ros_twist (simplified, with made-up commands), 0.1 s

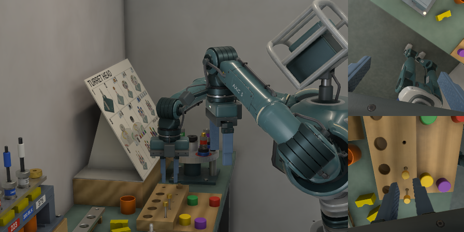R 460 11 1112, 1 0 -100, -98 -18 -1, 23. L 279 320 1294, 0 0 -100, 34 -94 0, 110. Base. Camera 152 1551 1670, 18 -96 -23, -98 -18 -1

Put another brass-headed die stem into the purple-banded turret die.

right_twist: {linear: {x: 0.000, y: 0.002, z: -0.019}, angular: {x: 0.00, y: 0.00, z: 0.00}}
right_gripper: {position: 0.023}
left_twist: {linear: {x: 0.000, y: 0.000, z: 0.000}, angular: {x: 0.00, y: 0.00, z: 0.00}}
left_gripper: {position: 0.110}
cmd_vel: {linear: {x: 0.000, y: 0.000}, angular: {z: 0.00}}
